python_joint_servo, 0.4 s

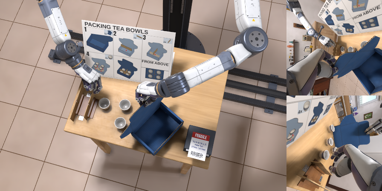R joints 72 75 -104 99 -56 20 78, 528 -348 119, 52 -8 -85, 14 99 0, 22, tips 15 28 124, 24 65 125, 6 65 125, -10 40 66, -22 39 59. L joints 77 13 -76 70 100 -63 -91, 616 -87 269, 47 -24 -85, 61 78 12, 0, tips 15 -40 124, 24 -53 125, 6 -52 125, -10 -41 57, -22 -42 51. Torso joints 793. Base. Camera 1000 18 1478, -32 -9 -94, -12 99 -5
right.servo_j([1.252, 1.309, -1.808, 1.731, -0.977, 0.348, 1.355])
right.gripper.move(0.022)
right.move_thumb(0.015, 0.028, 0.124)
right.move_index(0.024, 0.065, 0.125)
right.move_middle(0.006, 0.065, 0.125)
right.move_ring(-0.010, 0.040, 0.066)
right.move_little(-0.022, 0.039, 0.059)
left.servo_j([1.350, 0.225, -1.322, 1.223, 1.737, -1.092, -1.580])
left.gripper.move(0.000)
left.move_thumb(0.015, -0.040, 0.124)
left.move_index(0.024, -0.053, 0.125)
left.move_middle(0.006, -0.052, 0.125)
left.move_ring(-0.010, -0.041, 0.057)
left.move_little(-0.022, -0.042, 0.051)
torso.move(0.793)
base.move(0.000, 0.000, 0.000)

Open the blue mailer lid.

right.move_little(-0.021, 0.040, 0.059)
left.servo_j([1.390, 0.164, -1.387, 1.180, 1.529, -0.931, -1.120])
left.move_thumb(0.018, -0.064, 0.113)
left.move_index(0.021, -0.042, 0.120)
left.move_middle(0.005, -0.040, 0.118)
left.move_ring(-0.010, -0.042, 0.057)
left.move_little(-0.021, -0.041, 0.052)
